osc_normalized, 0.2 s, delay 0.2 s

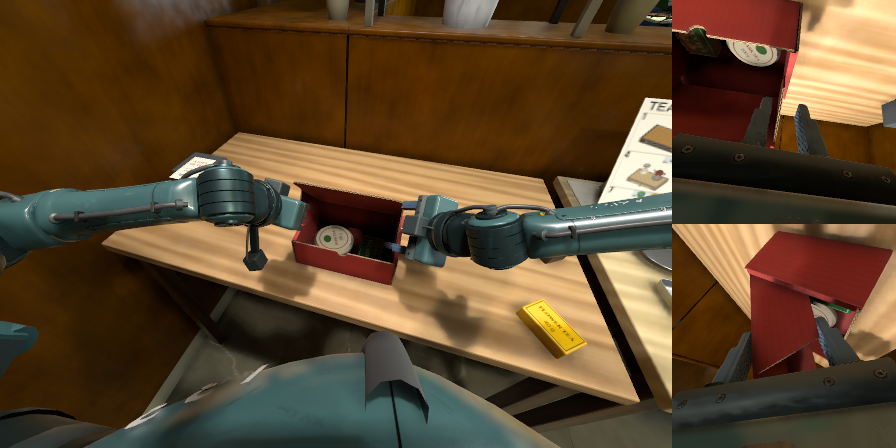R 480 -49 134, 62 49 -61, -74 11 -66, 70. L 462 160 153, 67 -10 -74, 19 98 4, 28. Base. Head 9 46. Camera 109 13 504, 69 11 -71, 16 -99 0

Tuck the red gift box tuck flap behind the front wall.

[0.000, 0.000, 0.000, 0.000, 0.000, 0.000, -0.20, 0.016, 0.091, 0.127, 0.328, 0.018, -0.439, 0.19, 0.000, 0.000, 0.000, 0.000, 0.000]
